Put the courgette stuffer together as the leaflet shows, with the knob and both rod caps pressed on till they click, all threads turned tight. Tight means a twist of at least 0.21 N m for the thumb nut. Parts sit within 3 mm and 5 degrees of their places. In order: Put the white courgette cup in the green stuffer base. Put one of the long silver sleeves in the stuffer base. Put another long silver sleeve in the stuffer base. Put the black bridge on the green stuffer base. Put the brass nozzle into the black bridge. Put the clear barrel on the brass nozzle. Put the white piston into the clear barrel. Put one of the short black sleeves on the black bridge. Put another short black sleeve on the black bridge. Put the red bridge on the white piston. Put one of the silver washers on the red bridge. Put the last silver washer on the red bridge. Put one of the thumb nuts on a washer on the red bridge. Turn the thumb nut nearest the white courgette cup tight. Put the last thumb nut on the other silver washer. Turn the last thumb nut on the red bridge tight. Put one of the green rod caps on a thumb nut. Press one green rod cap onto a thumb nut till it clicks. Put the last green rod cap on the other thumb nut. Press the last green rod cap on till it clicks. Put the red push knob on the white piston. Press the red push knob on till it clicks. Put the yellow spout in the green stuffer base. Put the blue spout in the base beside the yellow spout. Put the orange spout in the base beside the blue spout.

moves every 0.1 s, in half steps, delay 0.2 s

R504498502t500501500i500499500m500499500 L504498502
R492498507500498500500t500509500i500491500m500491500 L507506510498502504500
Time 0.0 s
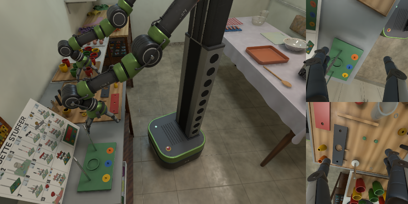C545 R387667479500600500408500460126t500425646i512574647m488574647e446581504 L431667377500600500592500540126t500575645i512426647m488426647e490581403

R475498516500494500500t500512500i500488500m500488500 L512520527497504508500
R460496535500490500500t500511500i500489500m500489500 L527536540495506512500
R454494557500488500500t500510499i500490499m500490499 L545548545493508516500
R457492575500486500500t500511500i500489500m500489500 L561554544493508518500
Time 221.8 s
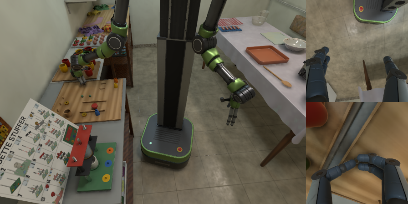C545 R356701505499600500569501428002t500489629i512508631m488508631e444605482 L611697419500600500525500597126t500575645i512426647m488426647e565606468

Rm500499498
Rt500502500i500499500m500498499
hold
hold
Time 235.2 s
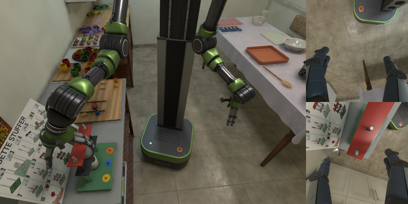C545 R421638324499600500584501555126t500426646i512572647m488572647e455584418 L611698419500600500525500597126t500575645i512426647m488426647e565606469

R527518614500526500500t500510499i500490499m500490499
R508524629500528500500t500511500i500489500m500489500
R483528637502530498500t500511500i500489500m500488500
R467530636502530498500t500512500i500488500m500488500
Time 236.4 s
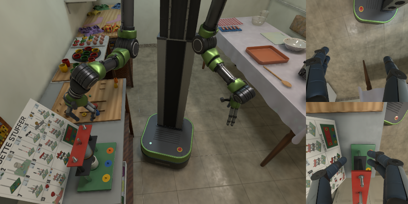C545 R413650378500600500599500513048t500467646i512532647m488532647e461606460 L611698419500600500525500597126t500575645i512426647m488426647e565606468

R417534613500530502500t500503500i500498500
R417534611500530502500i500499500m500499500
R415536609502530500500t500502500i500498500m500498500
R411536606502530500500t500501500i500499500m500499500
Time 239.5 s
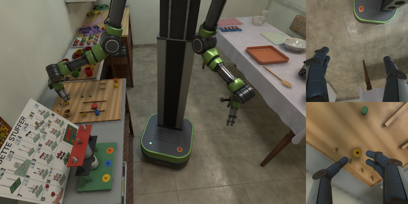C545 R347687450500600500581500441042t500470645i512529647m488529647e438602468 L611697419500600500525500597126t500575645i512426647m488426647e565606468

R502546500
R504538500
R502522500
hold
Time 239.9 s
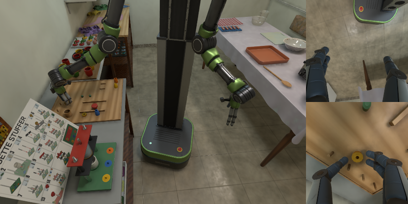C545 R347695450500600500581500441042t500470645i512529647m488529647e434601467 L611697419500600500525500597126t500575645i512426647m488426647e565606468

R502502502
hold
hold
Rt500504500i500496500m500496500
Rt500505500i500495500m500495500
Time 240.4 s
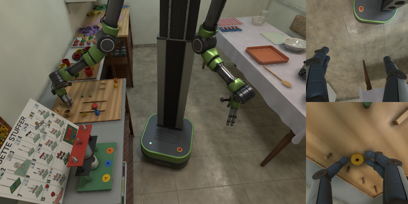C545 R347697450500600500581500441042t500470645i512529647m488529647e433600466 L611697419500600500525500597126t500575645i512426647m488426647e565606468

Rt500505500i500495500m500495500
Rt500505500i500495500m500495500
Rt500505500i500495500m500495500
Rt500505500i500495500m500495500
Rt500505500i500495500m500495500
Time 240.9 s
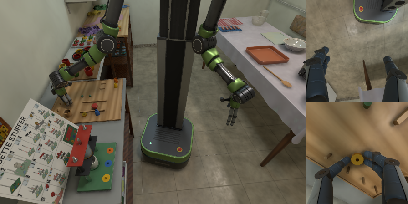C545 R347697450500600500581500441031t500476645i512524646m488523647e433600466 L611697419500600500525500597126t500575645i512426647m488426647e565606468

Rt500505500i500495500m500495500
Rt500499500i500501500m500498500
Rt500506498i500496499m500496499
Rt500512495i500491497m500492497
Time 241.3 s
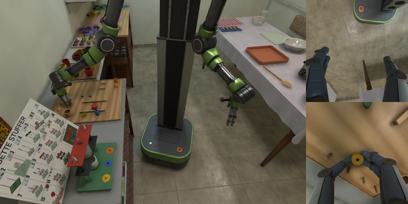C545 R347697450500600500581500441022t500480646i512520647m488519647e433600466 L611697419500600500525500597126t500575645i512426647m488426647e565606468

Rt500515494i500489496m500490496
Rt500511496i500491497m500492497
Ri500490497m500491497
hold
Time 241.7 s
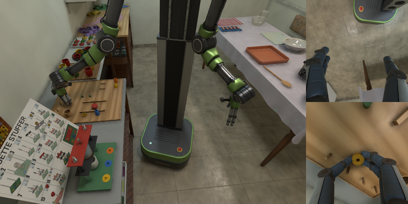C545 R347697450500600500581500441019t500482645i512519646m488518647e433600466 L611697419500600500525500597126t500575645i512426647m488426647e565606468

Rt500511497m500490497
hold
Rt500512496
Ri500490497
R502486502t500513495i500489496m500489496
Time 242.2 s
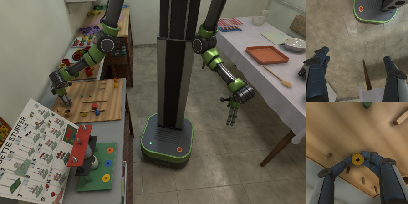C545 R347697450500600500581500441019t500482645i512519646m488518646e433600466 L611697419500600500525500597126t500575645i512426647m488426647e565606468

R502468502
R502438502
R502408500t500513495
R507386490500496500500t500514495i500488496m500488496
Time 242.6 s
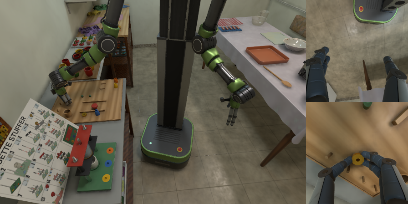C545 R347696450500600500581500441019t500482645i512519646m488518646e434600467 L611697419500600500525500597126t500575645i512426647m488426647e565606468

R518380475500488500500t500515494m500487495
R533388452500476500500
R551404425500466498500
R562422404500460498500
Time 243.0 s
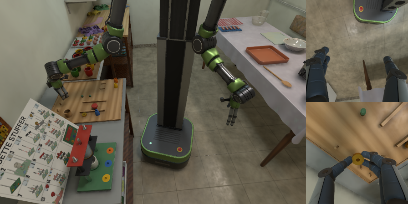C545 R348680449500600500582500443019t500482645i512519646m488518646e441603469 L611697419500600500525500597126t500575645i512426647m488426647e565606468

R569434392500458498500
R571442388500456498500
R573446386500456498500
R574450384500456500500
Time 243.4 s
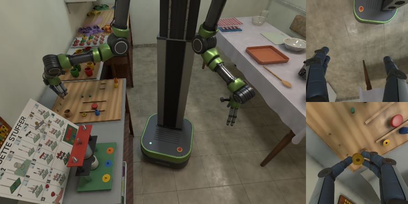C545 R356666435500600500592500460019t500482645i512519646m488518646e449605469 L611697419500600500525500597126t500575645i512426647m488426647e565606468

R576452385500458500500
R576454385498458498500
R576454385498456498500
R576454385498456498500
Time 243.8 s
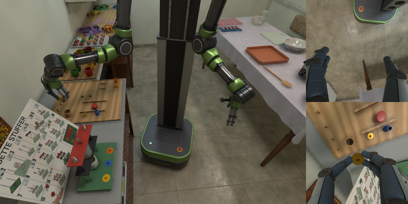C545 R368658416500600501599500484019t500482645i512519646m488518646e453606466 L611697419500600500525500597126t500575645i512426647m488426647e565606468

R576454385498456498500
R576456383500456498500
R574456382500458498500
R574458382500458498500
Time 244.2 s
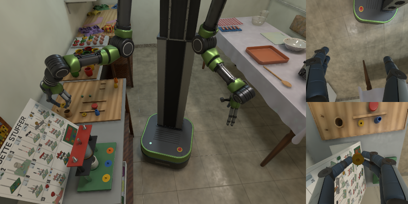C545 R380651397501600501600499508019t500482645i512519646m488518646e454605462 L611698419500600500525500597126t500575645i512426647m488426647e565606468

R574458382498456498500
R576460383498456498500
R576458383498456500500
R576458383498458500500
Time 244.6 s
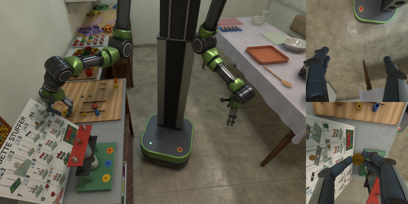C545 R392644377501600502595498532019t500482645i512519646m488518646e453603454 L611698419500600500525500597126t500575645i512426647m488426647e565606469

R576458383500456500500
R576458383500456498500
R576458383500456498500
R573460386498458498500
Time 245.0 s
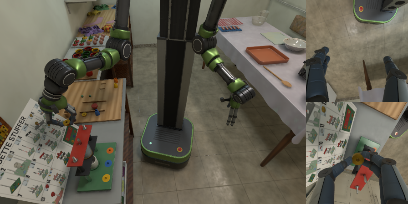C545 R404638358501600502584498554019t500482645i512519646m488518646e453600443 L611698419500600500525500597126t500575645i512426647m488426647e565606469

R569464394498462498500
R558468412498466500500
R545474431498474500500
R531482454498482500500
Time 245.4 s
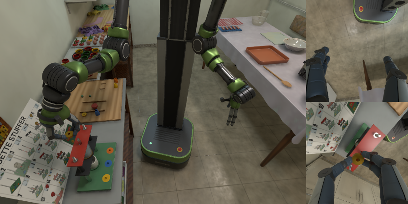C545 R416631339501600503569497573019t500482645i512519646m488518646e453593431 L611698419500600500525500597126t500575645i512426647m488426647e565606469

hold
R508494493
hold
hold
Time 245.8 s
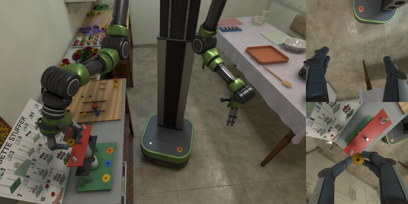C545 R422628329500600502559498581019t500482645i512519646m488518646e454589424 L611698419500600500525500597126t500575645i512426647m488426647e565606469

hold
R500498502 B499500500
Rt500514495i500487495 B491497500
B477492499
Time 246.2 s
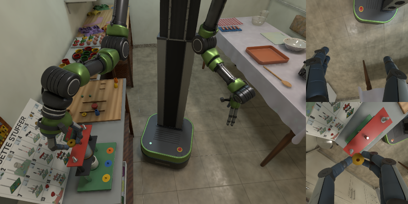C545 R422628329501600502559498581019t500482645i512519646m488518646e454589424 L611698419500600500525500597126t500575645i512426647m488426647e565606469

B463487498
B454484498
B452483498
B456484498
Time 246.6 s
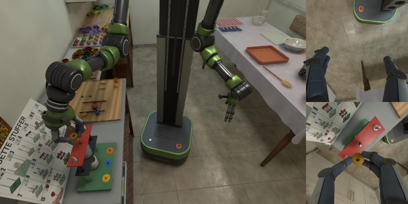C545 R421629340500600503559498581019t500482645i512518646m488517646e453589434 L610698430500600501526499597126t500575645i512426647m488426647e564606478

B467488498
B483494499
hold
hold
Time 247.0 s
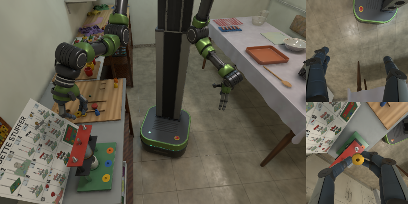C545 R418627363501600501560499580019t500482645i512518646m488517646e451589454 L608697450500600499526501597126t500575645i512426647m488426647e562606498

hold
hold
hold
hold
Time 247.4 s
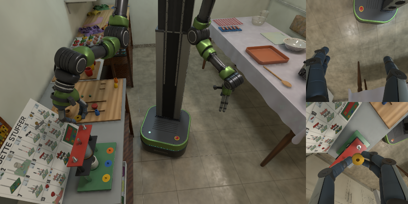C545 R418629358501600503560498580019t500482645i512518646m488517646e451588454 L608698447500600501526499597126t500575645i512426647m488426647e562606498

hold
hold
hold
hold
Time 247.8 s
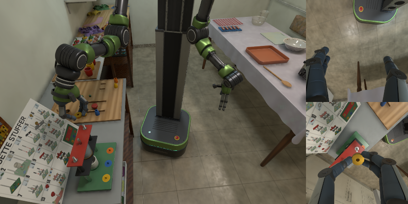C545 R418628361501600502560498580019t500482645i512518646m488517646e451589455 L608697449500600500526500597126t500575645i512426647m488426647e562606499

hold
hold
R500498506
R499508508
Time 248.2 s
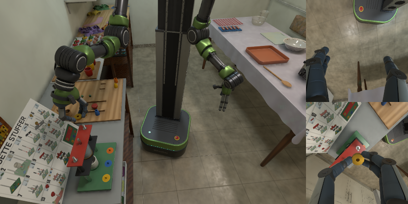C545 R418628359501600502560498580019t500482645i512518646m488517646e451589455 L608698448500600500526500597126t500575645i512426647m488426647e562606498

R499520508
R500528506
R500526504
R500518504
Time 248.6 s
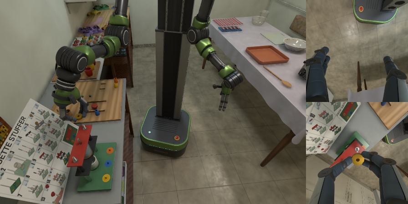C545 R418630361501600502560498580019t500482645i512518646m488517646e451589455 L608698449500600500526500597126t500575645i512426647m488426647e562606498

hold
hold
hold
hold
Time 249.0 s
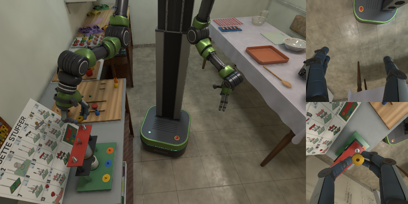C545 R418633361501600502560498580019t500482645i512518646m488517646e451590456 L608698448500600500526500597126t500575645i512426647m488426647e562606498

R502514500
R504528500
R504536500
R504532502
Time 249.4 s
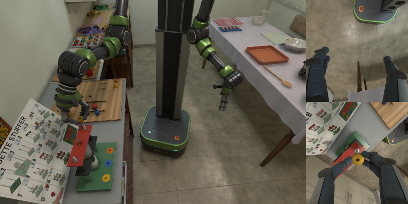C545 R418634361501600502560498580019t500482645i512518646m488517646e451590456 L608698448500600500526500597126t500575645i512426647m488426647e562606498

R502526502
R500520502
R500512502
hold
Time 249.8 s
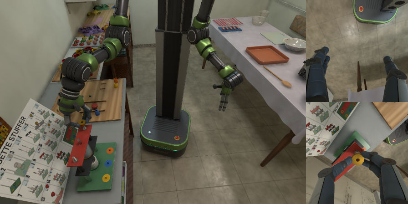C545 R419640361501600502560498580019t500482645i512518646m488517646e452590457 L608698448500600500526500597126t500575645i512426647m488426647e562606498

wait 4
R500498502
hold
hold
R500508502
R500520504
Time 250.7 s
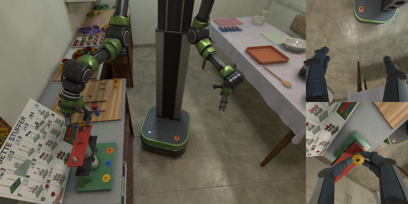C545 R418641360501600502560498580019t500482645i512518646m488517646e452590457 L608698448500600500526500597126t500575645i512426647m488426647e562606498

R500524504
R500522502
R500514502
hold
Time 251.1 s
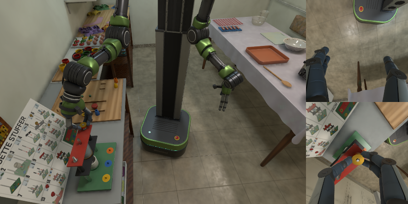C545 R418645361501600502560498580019t500482645i512518646m488517646e452590457 L608698448500600500526500597126t500575645i512426647m488426647e562606498

hold
hold
R500500504504548494500t500511496i500490497m500489496
R498498504507598486500t500509497i500492498m500491497
R498498506509636481500t500508498i500493498
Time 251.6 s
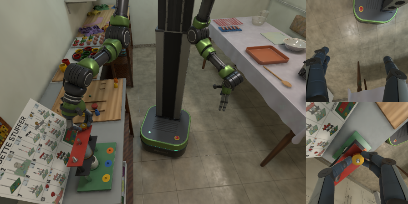C545 R419645360501600502560498580019t500482645i512518646m488517646e452590457 L608698449500600500526500597126t500575645i512426647m488426647e562606498

R496498506509652479500t500508498i500495498m500493497
R497498508505658480500t500507498i500495498
R497496508503660484500
R499496508501660490500t500506499m500493498
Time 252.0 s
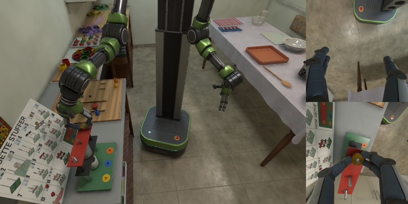C545 R418645361512599502594488531020t500481645i512518646m488517646e450584449 L608698448500600500526500597126t500575645i512426647m488426647e562606498

R501496508500658494500
R503496508500658498500m500493498
R506496506500658498500i500495499
R506496506502658498500
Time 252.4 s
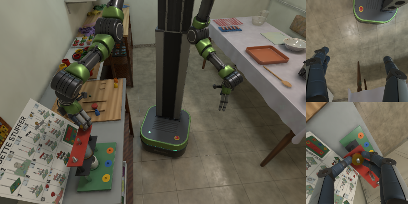C545 R418645361516598489582480447020t500481645i512519646m488518647e447575441 L608698448500600500526500597126t500575645i512426647m488426647e562606498

R506496504502658498500
R506496502502658498500
R506496502500658498500
R506496500500658498500
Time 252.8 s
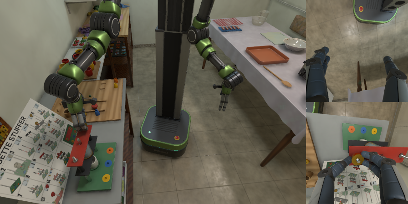C545 R419645361502598480511480403020t500480646i512518647m488518647e444568436 L608698449500600500526500597126t500575645i512426647m488426647e562606498

R504496500498660498500
R504496498498660498500
R502496498498660498500
R502498498496660498500
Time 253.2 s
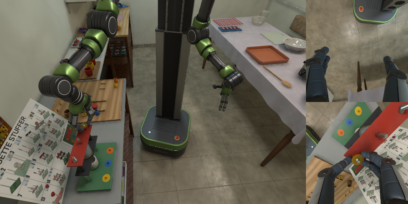C545 R419645361485598486432480430020t500480646i512518647m488518647e442568437 L608698448500600500526500597126t500575645i512426647m488426647e562606498

R500498498496660498500
R498498498496660498500
R498498498496658498500
R496498498496658500500
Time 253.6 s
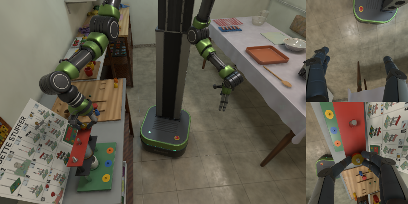C545 R419645361480598503403480509021t500480646i512518647m488517647e442574442 L608698448500600500526500597126t500575645i512426647m488426647e562606498

R496498500496658500500i500496498m500495498
R496498500496660500500
R494498502496652500500
R496498500496610502500t500507498m500496498
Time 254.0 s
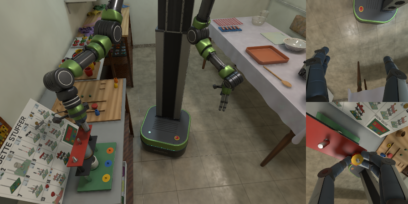C545 R419645360489598517445480581021t500480646i512518647m488517647e444580447 L608698448500600500526500597126t500575645i512426647m488426647e562606498

R498498500498562502500i500497499
hold
hold
hold
